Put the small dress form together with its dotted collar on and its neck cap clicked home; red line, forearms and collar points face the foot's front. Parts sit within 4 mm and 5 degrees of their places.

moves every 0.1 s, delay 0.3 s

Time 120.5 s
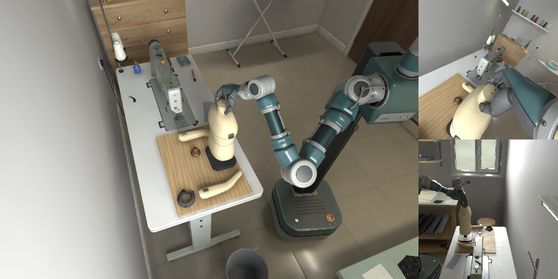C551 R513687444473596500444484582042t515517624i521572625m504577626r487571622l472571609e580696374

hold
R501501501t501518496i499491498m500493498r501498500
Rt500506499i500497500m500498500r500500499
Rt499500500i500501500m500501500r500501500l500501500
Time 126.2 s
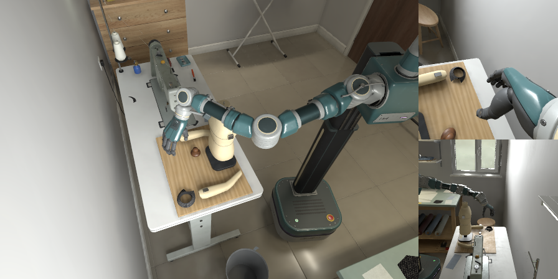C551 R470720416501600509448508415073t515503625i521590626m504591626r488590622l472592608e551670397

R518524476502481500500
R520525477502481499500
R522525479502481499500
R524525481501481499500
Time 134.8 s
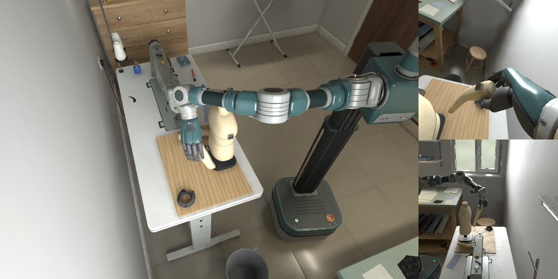C551 R489706407513599500504500400046t518526626i524584627m504591626r488590622l472592608e550640399

R486492545502519508500
R491493545502519507500
R497494544503519506500
R502495543504519506500
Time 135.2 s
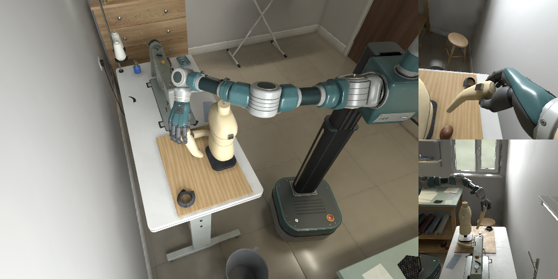C551 R476703424504600499476500403046t518526626i524584627m504591626r488591622l472592608e546644409

R507496541504518506500
R511496539504518506500
R515497537505519505500
R518497534505519505500
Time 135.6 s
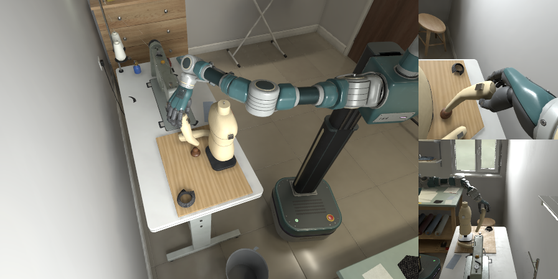C551 R473700443494600503450499413046t518526626i524584627m504591626r488591622l472592608e545645411

R521497530505518505500e503492492
R524498527505518504500
R527498524506519503500
R528498521506519503500
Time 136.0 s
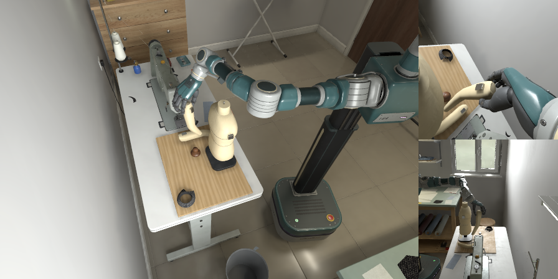C551 R478699459488599511429499430046t518526626i524584627m504591626r488591622l472592608e546644408

R529498517506518503500
R530500514506518502500
R528500510506517502500
R526499507506515501500
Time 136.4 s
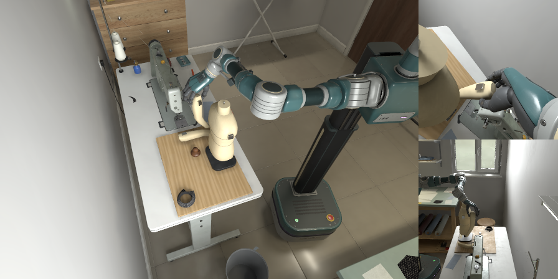C551 R488698470487597522412499452046t518526626i524584627m504591626r488590622l472592608e548640402

R522499504505513501500
R519500502504511500500
R514499501503508500500
R510499501502505500500
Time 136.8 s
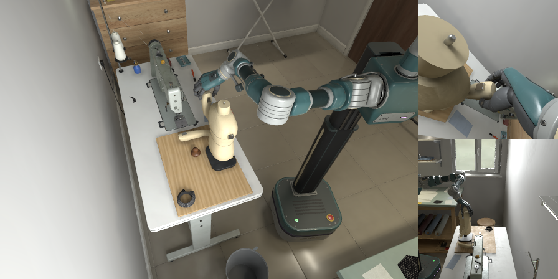C551 R500698476490594533403499474046t518526626i524584627m504591626r488590622l472592608e552637394

R506500501501503500500
R504500500501502500500
R502499500
hold
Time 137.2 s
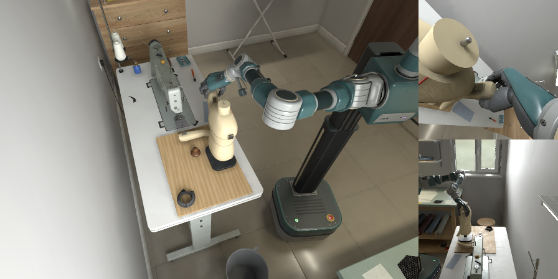C551 R506698477494592538401499487046t518526626i524584627m504591626r488591622l472592608e555636389

hold
hold
hold
hold
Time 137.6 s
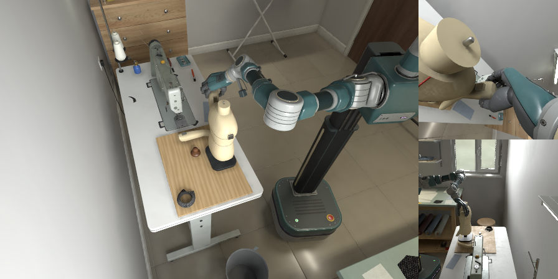C551 R506698477495592539401499488046t518526626i524584627m504591626r488591622l472592608e556636388

R501500500
hold
hold
hold
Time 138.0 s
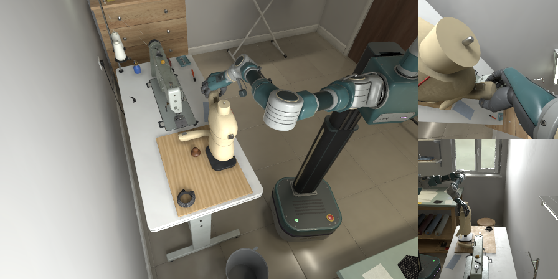C551 R506698477495592539401499488046t518526626i524584627m504591626r488591622l472592608e556636389

R502500499
hold
R502500498
R502501497
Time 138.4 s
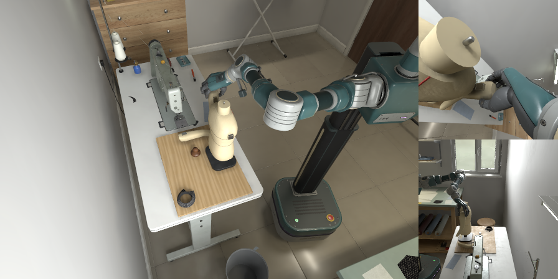C551 R506699477495592539401499488046t518526626i524584627m504591626r488591622l472592608e556636389

R503501497
R503501497
R502501498
hold
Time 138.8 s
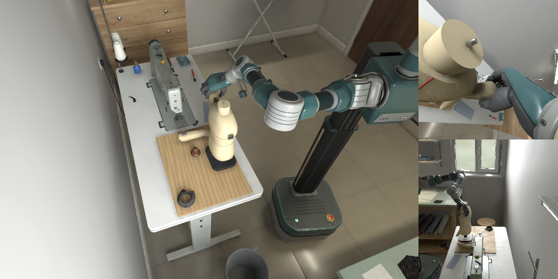C551 R507699476495592539401499488046t518526626i524584627m504591626r488591622l472592608e556636388

R502501499
R502502499
R502502499
R501502500
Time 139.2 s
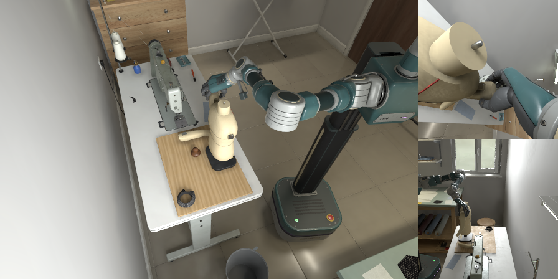C551 R507700475495592539401499488046t518526626i524584627m504591626r488591622l472592608e557635387

R501502500
R501503500
R502503500
R502502500
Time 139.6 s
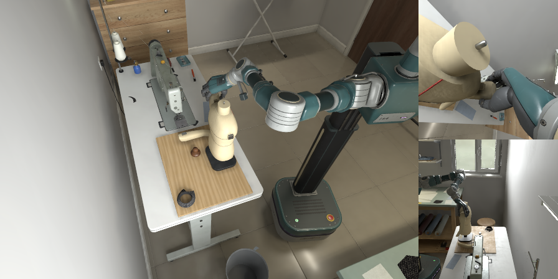C551 R507701474495592539401499488046t518526626i524584627m504591626r488591622l472592608e557635387

R501501501
hold
hold
hold
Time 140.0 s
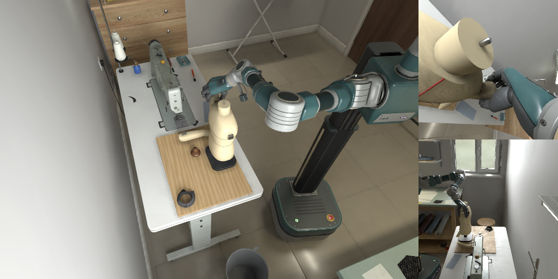C551 R507702474495592539401499488046t518526626i524584627m504591626r488591622l472592608e557636387

R502501500
R502503500499500501500
R502505500
R501505500499500501500
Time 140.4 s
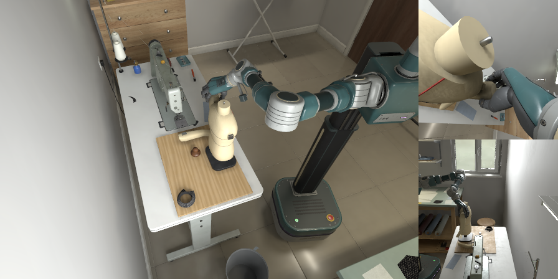C551 R507702475495592539401499488046t518526626i524584627m504591626r488591622l472592608e556636387

R500505501
R500504502499499501500
R499503502499498500500
R499502503498498500500
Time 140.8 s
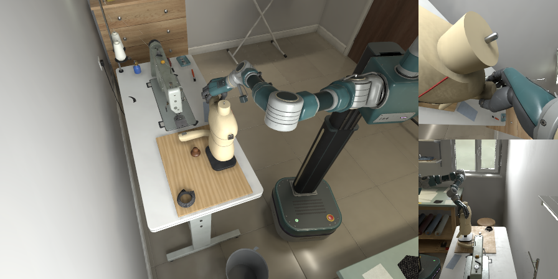C551 R507704474494592538401498488046t518526626i524584627m504591626r488591622l472592608e556636388

R499502503
R499501503499499499500
hold
hold
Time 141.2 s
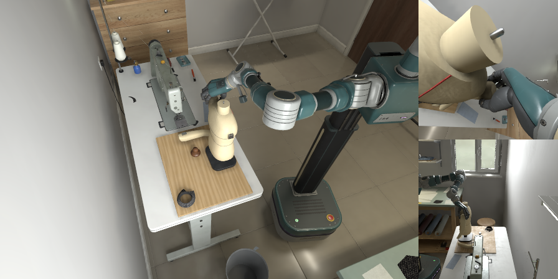C551 R506706475493593536401497486046t518526626i524584627m504591626r488591622l472592608e555637390

hold
Rt501506499
R501500500t501503500i500497500
Rt500499500i500501500
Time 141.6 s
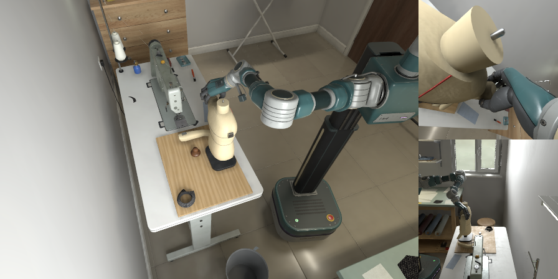C551 R506706476493593535401498485046t518526626i524584627m504591626r488591622l472592608e554637391

Rm500501500r500501500l500501500
Rt500498500i500502500m500502500r500502500l500502499
Rt500498500i500502501m500503500r500503500l500502499
Rt500497500i500503501m500504500r500504500l500504498
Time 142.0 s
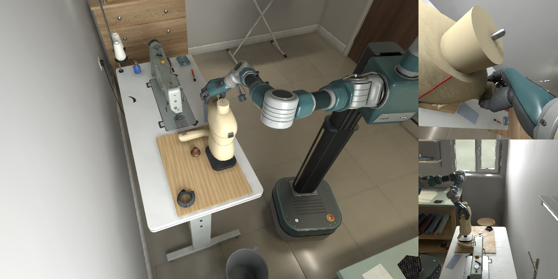C551 R506707476493593535401498485048t519525626i524585627m504591626r488591622l472592608e554637391

Rt499487499i499510499m500509500r500509500l500507497
Rt498481499i498515497m500509500r500509500
Rt497481499i498513497m500505500r500505500l499507497
Ri498507498m500500499r500499500
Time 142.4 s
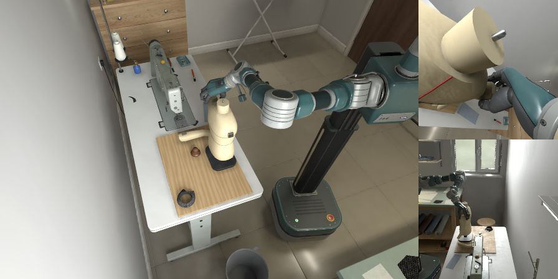C551 R506707476493593535401498485055t518522626i524588628m504595626r488595622l473592608e554637391

Rt499495499i499501500m500497500r500497500l499501500
Ri499499500m500496500r500496500l500498501
R501499500i499497500m500496500r500496500l500497501
Ri499496500m500495500r500496500l500497501
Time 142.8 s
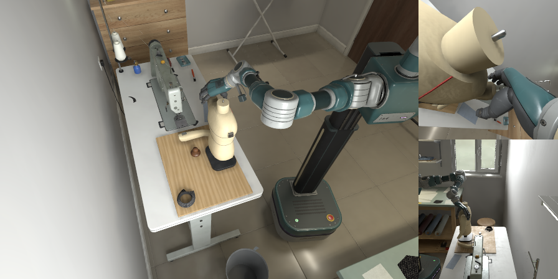C551 R506707476493593535401498485085t516502625i522603625m504601625r488600622l472600605e554637391

R501495499i500497500m500495500r500496500l500497501
R502491498i500497500r500497500l500498501
R502483496i500496500
R501476495500500501500i500496500l500499501
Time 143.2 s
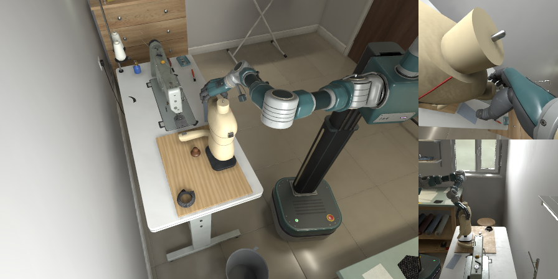C551 R506706476493593535401498485081t515501624i521599625m504595625r488595622l472596606e554637391

R493471492502502503500i500496500
R481469489505505505500i500498500
R469473484508508508500
R460478479510509511500e516499478
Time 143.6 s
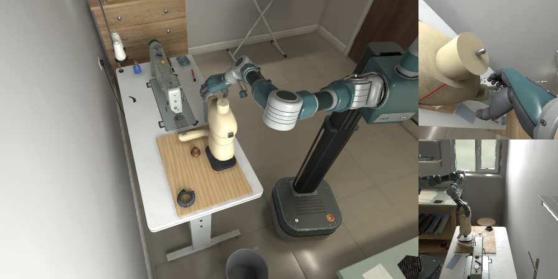C551 R506699474492593535401497486077t515501624i521594625m504593625r488593622l472595607e555636389

R457486471511506513500e516504478
R458492465510503514500
R464500459509500514500
R469507455508497512500
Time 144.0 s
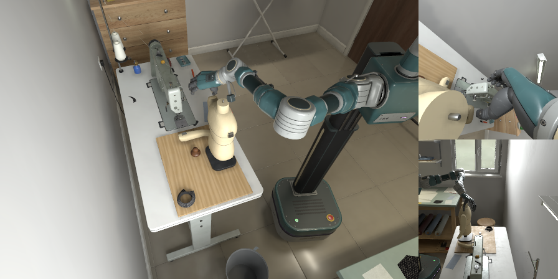C551 R491688467485587547401486496076t516501624i521592625m504593625r488593622l472594607e562635380

R476514453507494510500
R481519452506491507500
R487524453505489505500
R491527453504488503500
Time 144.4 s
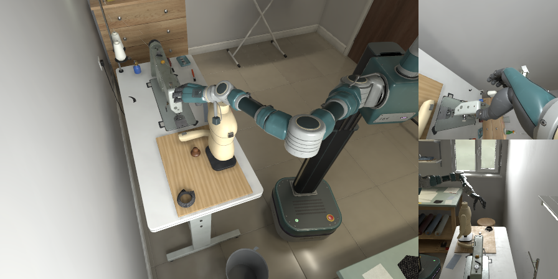C551 R475688449470576557405469491076t516501624i521592625m504593625r488593622l472594607e569642370

R495529454504487500500e516534491
R498530454504486498500e514528494
R500532455503485497500
R502533456503484496500
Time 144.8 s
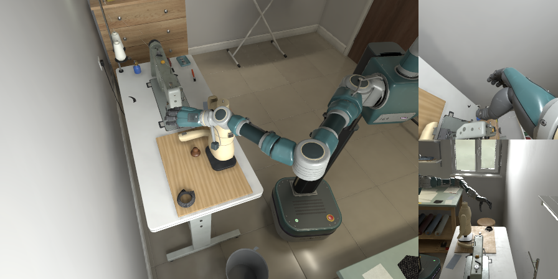C551 R469699428456570556410464474076t516501624i521592625m504593625r488593622l472594607e577660362

R503534458503482495500
R504535461502481494500e508524503
R505535465501481494500
R506534468501481493500
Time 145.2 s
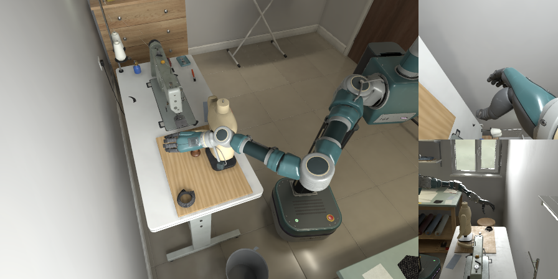C551 R469713408448569549417471453076t516501624i521592625m504593625r488593622l472594607e584673359

R507534472501481493500
R507535476500482493500e496520512
R508535481499482494500e493519514
R508535486498482493500e490518517
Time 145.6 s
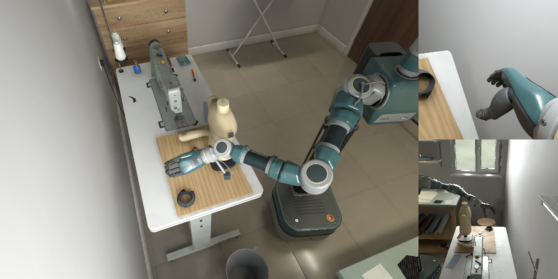C551 R470728392443574536431480431076t516501624i521592625m504593625r488593622l472594607e587683361

R509534492497482493500e487518520
R510533497496482492500e484517522
R510530501495483492500e483515523
R509524504495486493500e483512523
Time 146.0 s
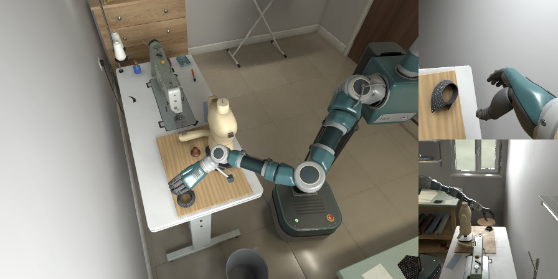C551 R474744384443580520449485415076t516501624i521592625m504593625r488593622l472594607e586692366

R508516505496490495500
R506510504497494497500
R503504502499497498500
hold
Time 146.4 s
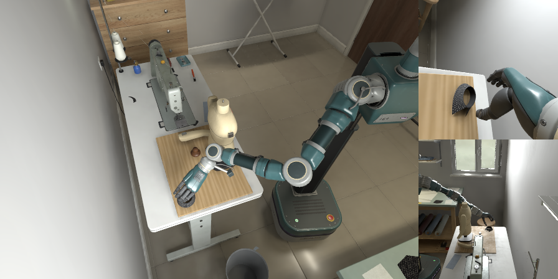C551 R477756384449586503468484407076t516501624i521592625m504593625r488593622l472594607e580698375

hold
hold
Ri500501500m500498500
Rt499496500i498504500m500484495r500492499l500498501
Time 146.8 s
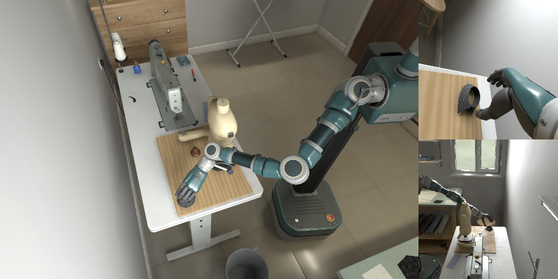C551 R478758384451587499472483406076t516501624i521592625m504593625r488593622l472594607e578700378

Rt499491500i496509500m500464481r500470490l503477503
Rt500489499i495511499m501456459r501453468l507451489
Rt500491498i496508498m502471457r502459454l507449462
Rm501488471r502480458l502472453
Rm501498489r501495480l500495466
Rt500499500m500499496l500501488
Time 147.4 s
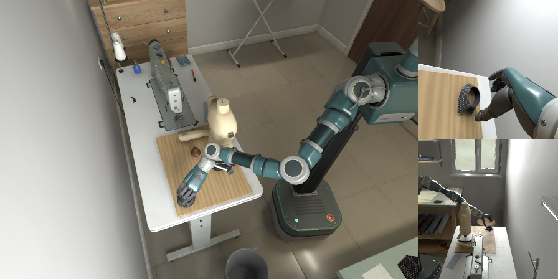C551 R478758384451587500471483406071t515493624i517602625m505555604r488560609l476567609e578700378

Rr500500498l501500498
Rm500500499l501500498
Rr500500498
R500504501t500510502i500495502r500500498l500501498
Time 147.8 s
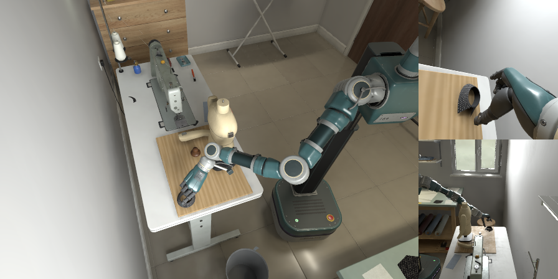C551 R478758384451587500471483406072t515488623i515606624m506544575r490540570l478539562e578700378

R498513502499500500500i500489502r500500498
R496520503t500508501i500489501
R494522502t500504500i500495500e491506515
R495520501t500503500i500497500e491505515
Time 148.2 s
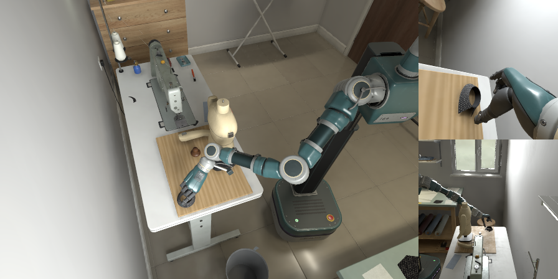C551 R478760384451587499472483406065t515493624i515603625m506543574r490540567l479539560e578700378

R496517501t500499500i500499500e492505514
R498512501t500504501i500494501m500500499r500500499l500500499
Rt500501500i500499500m500500501r500500499l501500500
Ri500498500m500500501
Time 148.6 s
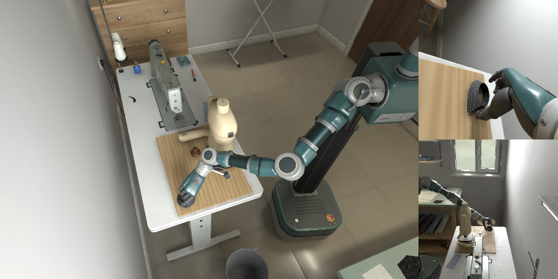C551 R476769384451587499471483406054t515499625i515594625m506543574r490540566l479539560e576703383

Rt501506500i500495500m500500498r500500499l500500499
R499502501t502512501i501489500r500500497l500500497
Rt502513501m500500497
Rt501501500i500507500m500500502r500500502l500500502
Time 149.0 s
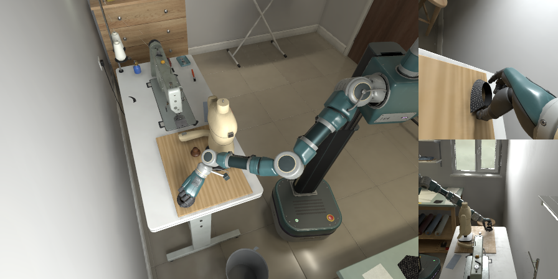C551 R475771384451587500471483406053t514499624i515590626m506543575r490540566l479539559e575703385

Rr500500502l500500502
Ri499505499r500500502l500500502
Rt502505500i500492499
Rt502511500i500490500
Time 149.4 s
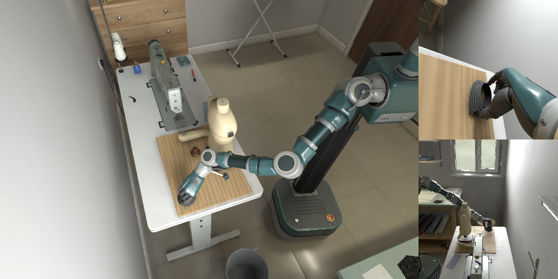C551 R475771385451587500471484406048t514503625i515587626m506543573r490540565l479539558e575703385

Rt502512500i500488500
Rt502513500i500495500
Rt502502501i500499500
Rt502505501i500496500m500500499
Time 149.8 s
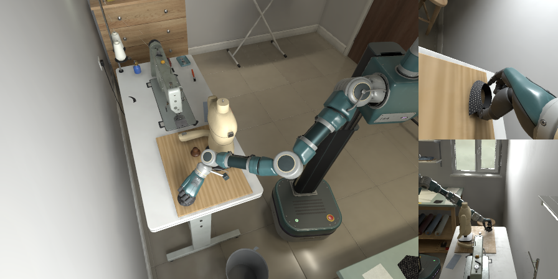C551 R475771385451587500471484406044t513504624i515582626m506543574r490540566l478539559e575703385

Rt503509500i501491499m500500497r500501498l501500498
Rt503513500i501488499r500500497
R501500500i501490499m500500497r500500497l501501497
R502497500t503514500i501490499m500500497r500500497
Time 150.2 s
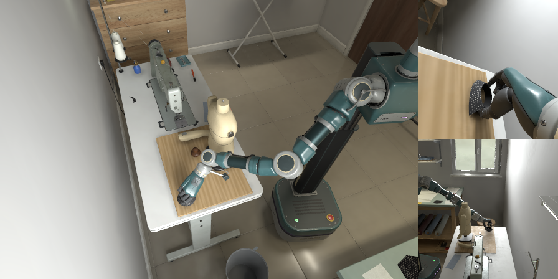C551 R475771385451587500471483406041t513506625i515579626m506544574r490540566l478539559e575703385

R502493500t503515499m500500497r500500497l500500498
R502487500t501514499i501489498m500500497r500500497l500500498
R502483501t500513499m500500497r500500497l500500498
R502483501
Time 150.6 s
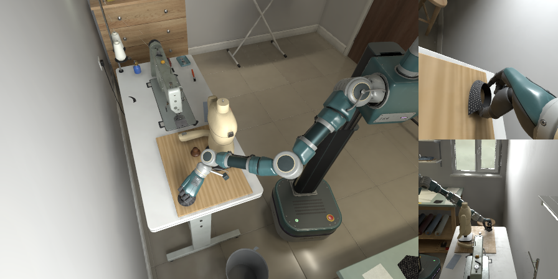C551 R475770384451587499471483406038t514507625i515578626m506544570r490540562l479540556e575703385

R501486501t500511499m500500497r500501497l500501498
R501491500
R501495500
Rt500512500m500501498r500501499l500501499
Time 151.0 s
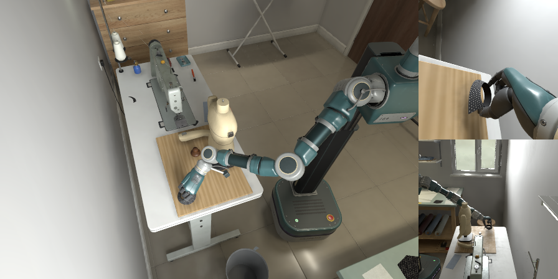C551 R475764384451587499471483406038t514508624i515578625m506544566r490540559l479540553e576702383

hold
hold
Rr499501499l500500499
hold
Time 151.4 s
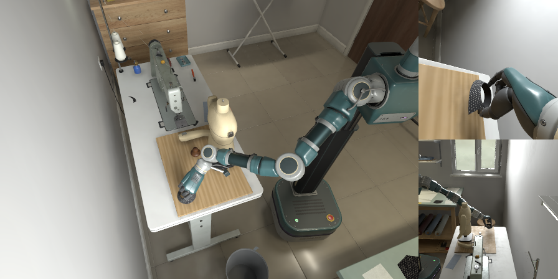C551 R475763384451587499472483406038t514508624i515578625m506544563r490541557l478541552e576701382

R501499502
hold
R501499502
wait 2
R501498501
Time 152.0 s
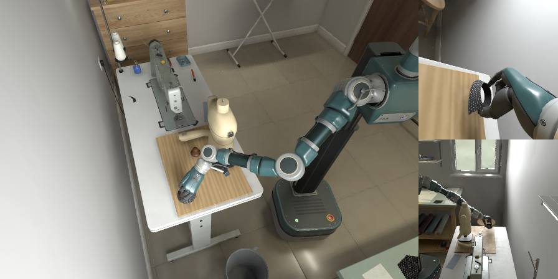C551 R475763384451587499471483406038t514508624i515578625m506545563r490542556l478542551e576701382

R501496501e497496500
R501491501500501500500e497494497
R502480502e499491493
R502469502500502500500t499512499r500501500e500489490
R502457502500503500500e501485487
R503449502500504500500e501481485
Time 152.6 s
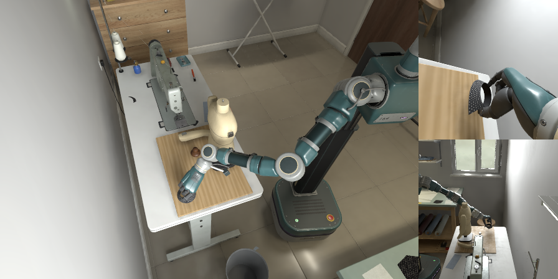C551 R475761385451587499471483406038t514508624i515578625m506545563r490542556l478542551e576700381

R503444504500505500500e500479485
R503443505500505500500e499479487
R504442506500505500500e498480489
R505442508499506499500e498480491
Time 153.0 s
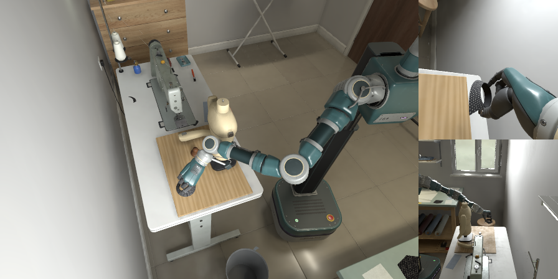C551 R475745385451587501467483407038t512508624i515578625m506545563r490543556l478542551e577694375

R506443509499507499500e497480492
R507443511500507500500e497481494
R508444513500508500500e497482495
R509445515499509500500e495482497
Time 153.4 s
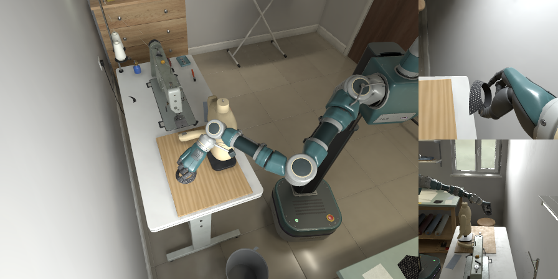C551 R477720387452587505460483410038t512508624i515578625m506545563r490543556l478542551e577685369

R512446519499510500500e495484498
R514448522500511500500t502512500e495485499
R516451526500512500500e493484501
R518454530499513499500
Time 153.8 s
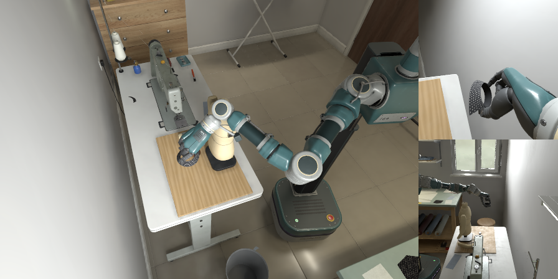C551 R480697392453588510449483416038t512508624i515578625m506545563r490543556l478542551e577677366

R521460535499515499500
R524467539499517500500
R527475543500518500500
R529484546500519500500
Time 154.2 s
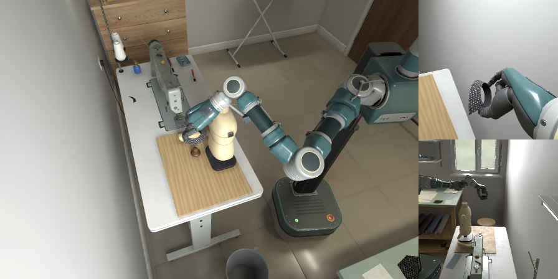C551 R486676403456588518435483426038t513508624i515578625m506545563r490543556l478542551e575671366

R530495548499519499500
R529503549499518499500
R528510546500517499500
R526515542500516500500
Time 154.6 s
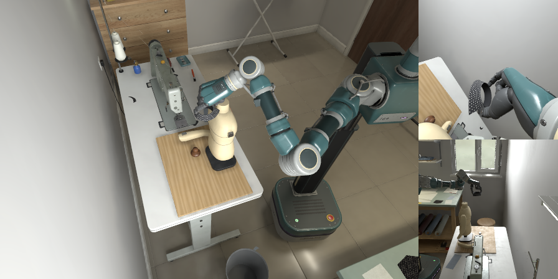C551 R497665421462588528418482445038t513508624i515578625m506545563r490543556l478542551e572669368

R521516533500512500500
R516514525500509500500
R510509516500506499500
R505504508
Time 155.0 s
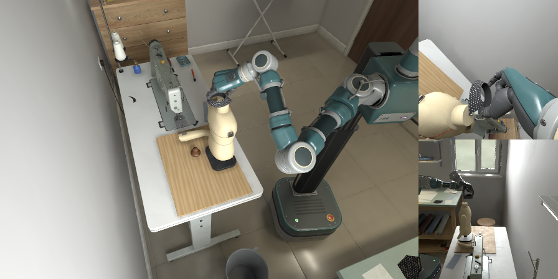C551 R509669440470589535407482467038t513508624i515578625m506545563r490543556l478542551e569671370

R503501503
hold
R501500501
hold
